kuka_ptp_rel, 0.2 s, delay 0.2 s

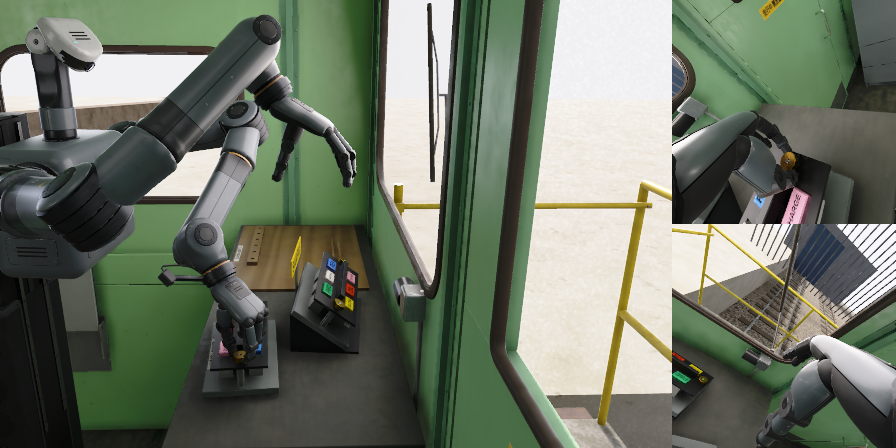R joints 81 65 -35 94 -107 100 -139, 562 -151 413, 0 0 -100, 100 0 0, 96, tips 17 -13 122, 29 106 123, 6 107 125, -18 107 121. L joints 104 22 -107 114 46 -56 106, 433 -178 82, 0 1 -100, -88 48 0, 11, tips 17 -27 123, 25 -65 124, 6 -44 65, -13 -41 58. Torso joints 667. Base. Camera 655 -1095 639, -5 95 -31, 100 6 1

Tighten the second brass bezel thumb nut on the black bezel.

R: PTP_REL {A1 0.32, A2 -0.22, A3 -0.12, A4 -0.30, A5 -0.08, A6 0.17, A7 -0.08}
L: PTP_REL {A1 -0.26, A2 -7.02, A3 3.92, A4 -6.73, A5 11.25, A6 -13.93, A7 14.97}
L: GRIP(15.5)
L: SET_thumb({thumb_x -0.5, thumb_y 2.1, thumb_z 0.3})
L: SET_index({index_x 0.0, index_y -1.4, index_z 0.2})
SET_torso({t1 -1.3})
